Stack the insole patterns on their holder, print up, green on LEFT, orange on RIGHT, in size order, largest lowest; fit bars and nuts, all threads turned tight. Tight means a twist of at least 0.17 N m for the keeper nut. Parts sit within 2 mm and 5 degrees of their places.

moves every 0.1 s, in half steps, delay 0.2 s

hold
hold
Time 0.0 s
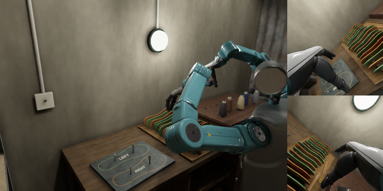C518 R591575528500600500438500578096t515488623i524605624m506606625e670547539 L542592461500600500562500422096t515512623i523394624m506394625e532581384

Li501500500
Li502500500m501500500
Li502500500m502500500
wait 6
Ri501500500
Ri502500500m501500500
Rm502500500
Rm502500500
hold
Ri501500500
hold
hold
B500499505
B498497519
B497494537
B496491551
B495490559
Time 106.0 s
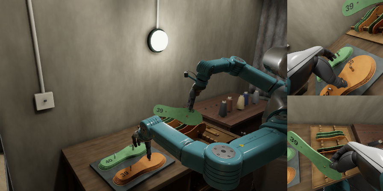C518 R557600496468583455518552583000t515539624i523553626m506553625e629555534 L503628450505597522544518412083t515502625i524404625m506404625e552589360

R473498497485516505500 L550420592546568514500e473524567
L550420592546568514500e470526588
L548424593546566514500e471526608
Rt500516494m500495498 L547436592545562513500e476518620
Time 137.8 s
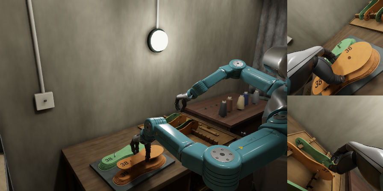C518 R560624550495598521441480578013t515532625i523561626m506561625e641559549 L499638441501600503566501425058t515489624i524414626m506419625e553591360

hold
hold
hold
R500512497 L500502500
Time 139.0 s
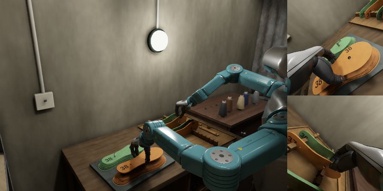C518 R560635550495597522441479578002t515538625i524555626m506556625e638566550 L499641441503600504565501424058t515489624i524414625m506419625e553592360

Rt500506498i499495498m500499499 L500506500
Rt501513495i498493497m500496497
Rt502519493i498490496m500494495
Rt502519493m500493496
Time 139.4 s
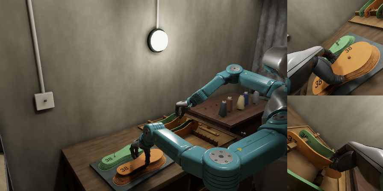C518 R560636550495597522441479578000t515540624i524554626m506555625e638566550 L499643441503600504565501424058t515489624i524414626m506419625e553593360

Rt502518493i497489496
R500498500e500492497 L500500500t501487499i499507500m500505500
R500486500500498500500 L500506500t500496500i500502500m500502500
R500468500 L500512500t500501500i500499500m500499500
R500438500 L501516499t500501500i500499500
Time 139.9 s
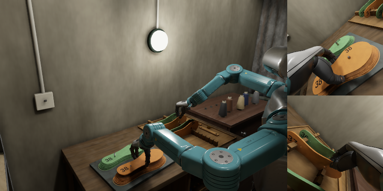C518 R560635550495597522441479578000t515541624i524554626m507555625e638565549 L499643441503600504565501424059t515489624i524414626m506418625e553593360

R500414500e520456499 L501518499t500501500i500498500m500498500
R498402496497504500500e518448492 L500514500t500502500i500498500m500498500
R496404486492508501500e509452484 Lt500506500i500494500m500493500
R491422465479522503500 L500498500t500509500i500491500m500490500
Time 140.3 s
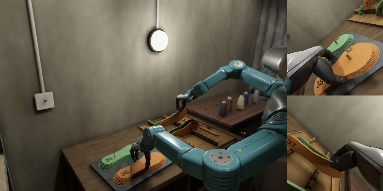C518 R560619549495598521441480578000t515541624i524554626m507555625e642556549 L499646441503600504565501424063t515491624i524412626m506416625e553594360

R484444443465536506500 L500490500i500494500
R477464421454548510500 L500466503503504500500i500499500
R477478408447556509500 L505442510506508500500t500502500m500498500
R477486402444560509500 L517428529516522503500
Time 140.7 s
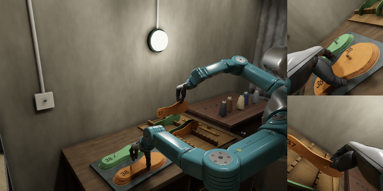C518 R556606537492600499463498593000t515541624i524554626m507555625e637552543 L499643441503600505565502424080t515500624i524404626m506407625e553593360

R477488402443560511500t503517494e464510460 L527422548526538507500
R477486402443560511500e471508466 L537424564535552509500e495492506
R480486402443558511500e477512474 L542424577542562510500e489504522
R480488408447554509500 L542422582545566510500
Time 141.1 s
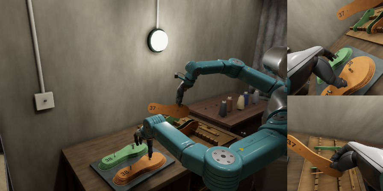C518 R551602515477591465504537593000t515540624i524554626m507555625e629555534 L505628451503598521543518411081t515501624i524405626m506406625e553591360

R482490420452548509500 L543426584545566510500
R488494444468534506500 L542426585545566510500
R495496469483518504500 L542426585545566510500
R498498487493508502500 L542434585545564510500
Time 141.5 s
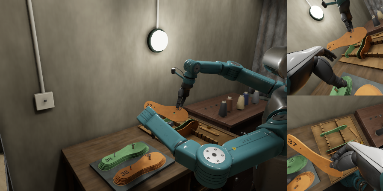C518 R546600497456574449529565570000t515540625i524554626m507555625e626558531 L514611469513587548496549413081t515501624i524405626m506406625e548596372

L541448584540556509500
L537476573529540507500
L529498558517524505500e497500567
L518510534506512502500e499500537
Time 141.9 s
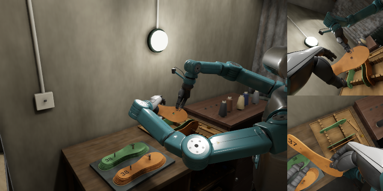C518 R546599496454572448531568567000t515540625i524554626m507555625e626558531 L524599487531572562462569438081t515501624i524405626m506406625e544600396

L510514519501504501500e501504517
hold
Rt504518493
hold
